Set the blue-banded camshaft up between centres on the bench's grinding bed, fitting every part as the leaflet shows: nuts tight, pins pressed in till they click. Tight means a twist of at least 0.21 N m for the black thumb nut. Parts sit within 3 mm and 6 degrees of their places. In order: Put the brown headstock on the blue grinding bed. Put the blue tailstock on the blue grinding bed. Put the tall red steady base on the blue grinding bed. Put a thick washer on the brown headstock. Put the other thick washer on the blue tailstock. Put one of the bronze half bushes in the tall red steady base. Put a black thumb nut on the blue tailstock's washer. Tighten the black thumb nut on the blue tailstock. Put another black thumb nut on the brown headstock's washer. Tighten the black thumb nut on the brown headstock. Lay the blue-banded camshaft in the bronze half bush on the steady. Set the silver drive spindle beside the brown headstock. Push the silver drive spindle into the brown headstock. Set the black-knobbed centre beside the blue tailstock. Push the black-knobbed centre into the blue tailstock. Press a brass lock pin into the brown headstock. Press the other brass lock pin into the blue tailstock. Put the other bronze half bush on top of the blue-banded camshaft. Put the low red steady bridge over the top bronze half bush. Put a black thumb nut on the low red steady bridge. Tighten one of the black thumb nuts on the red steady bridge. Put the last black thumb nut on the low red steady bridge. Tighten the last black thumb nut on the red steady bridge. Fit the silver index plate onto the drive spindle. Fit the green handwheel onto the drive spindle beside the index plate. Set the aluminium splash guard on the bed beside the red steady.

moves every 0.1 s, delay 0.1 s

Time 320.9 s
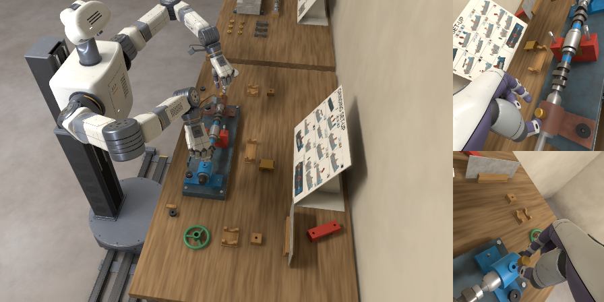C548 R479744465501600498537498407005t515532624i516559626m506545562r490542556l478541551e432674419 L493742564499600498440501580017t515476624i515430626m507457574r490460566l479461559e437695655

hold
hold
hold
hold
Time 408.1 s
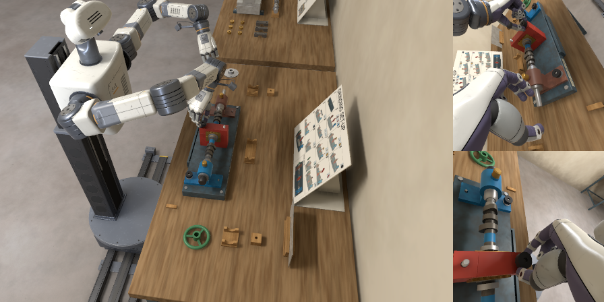C548 R475748517500600500439500421011t516528625i515564625m507544572r490541564l479540558e455678470 L480734597526597503490499600048t515485624i524422625m506422625r490459566l478461560e407706669

Rt500495500i499506501
Rt496496500i503504500
Rt489500500i510500500
Rt483505500i515495500
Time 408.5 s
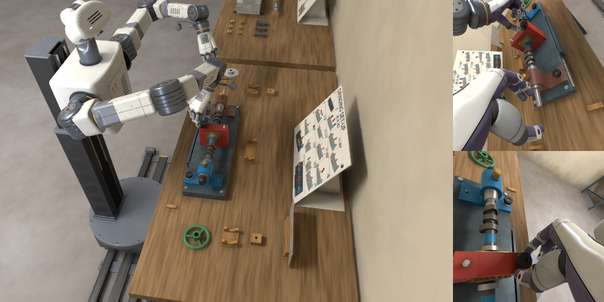C548 R475748517500600500439500421019t514523625i516569626m507544572r490541564l479540558e455678470 L480734597526597503490499600048t515485624i524422625m506422625r490459566l478461560e407706669

Rt485508500i515492500
Rt493509500i507491499
Rt504512499i498488497
Rt511515498i492485496
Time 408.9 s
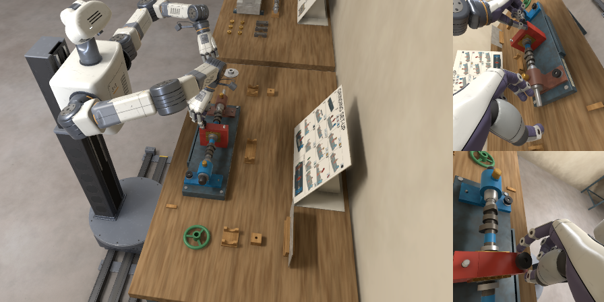C548 R475748517500600500439500421006t499531625i532560626m507544572r490541564l479540558e455678470 L480734597526597503490499600048t515485624i524422625m506422625r490459566l478461560e407706669

Rt513509499i492488496
hold
Rt512508499i493489496
Rt512509498i493489495
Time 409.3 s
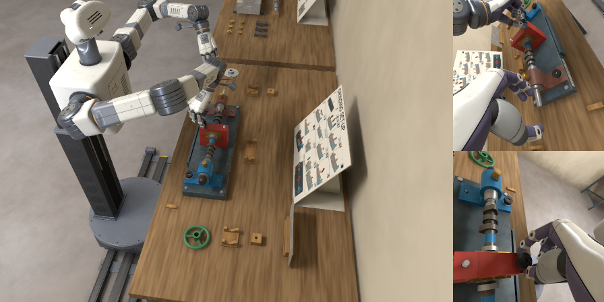C548 R475748516500600500439500421003t503533625i528559626m507544572r490541564l479540558e455678470 L480734597526597503490499600048t515485624i524422625m506422625r490459566l478461560e407706669

Rt513510497i493489495
Rt513511496i493488495
Rt513513496i493487495
Rt512514495
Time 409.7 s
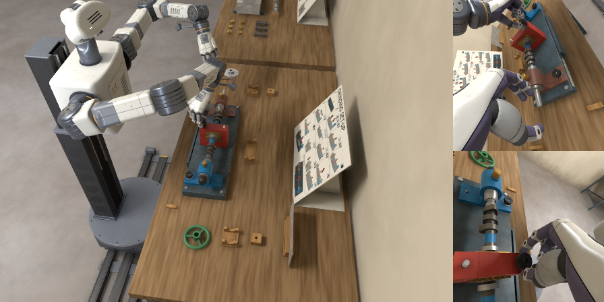C548 R475748516500600500439500421009t508529625i522562626m507544572r490541564l479540558e455678470 L480734597526597503490499600048t515485624i524422625m506422625r490459566l478461560e407706669

Rt511516495i497486495
Rt504500499i497501500
Rt502497500i498504500
Rt501495500i499506500
